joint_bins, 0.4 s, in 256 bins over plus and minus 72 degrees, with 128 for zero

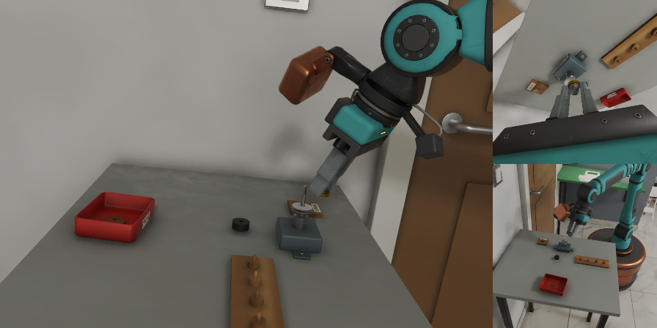R joints 47 5 96 0 54 0, 560 -543 103, 29 -31 -90, 73 68 0, 20. Camera 825 17 293, -25 -93 -27, -97 23 11

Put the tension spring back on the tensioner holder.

129 131 124 129 128 128 1
